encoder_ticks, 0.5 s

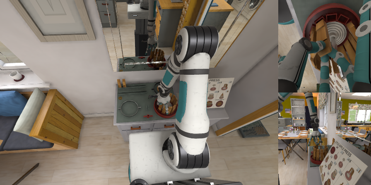R joints 4 38 128 -36 11 92, 457 -54 168, 7 -12 -99, 49 -86 13, 6, tips 0 -11 145, 97 -31 142, 6 9 145, -6 9 145, -89 -29 145. Torso joints 929. Base. Camera 13 180 1017, 55 -5 -83, -9 -100 0
2092,2485,3509,1640,2172,3093,6,0,-11,145,97,-31,142,6,9,145,-6,9,145,-89,-29,145,929,0,0,2048

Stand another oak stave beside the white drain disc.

2093,2510,3501,1585,2159,3143,9,0,16,125,100,-32,140,-2,-11,131,2,-12,131,-89,-29,145,929,0,0,2048
